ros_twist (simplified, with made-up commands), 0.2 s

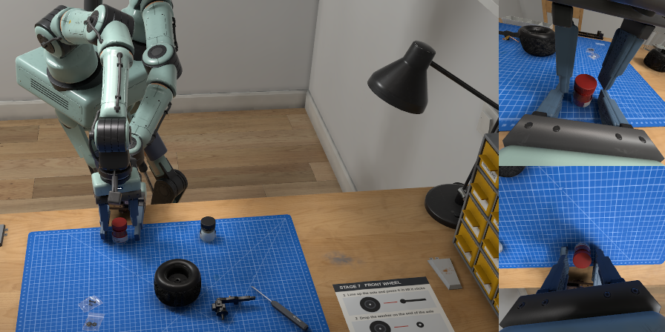R 425 -471 808, 0 0 -100, -59 -81 0, 52. L 423 -469 771, 56 -75 -34, -80 -60 0, 63. Camera 1288 -1287 1798, -45 68 -58, 81 58 5

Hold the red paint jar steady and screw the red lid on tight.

right_twist: {linear: {x: 0.000, y: 0.000, z: 0.000}, angular: {x: 0.00, y: 0.00, z: 0.00}}
right_gripper: {position: 0.053}
left_twist: {linear: {x: 0.000, y: 0.000, z: 0.000}, angular: {x: 0.00, y: 0.00, z: 0.00}}
left_gripper: {position: 0.072}
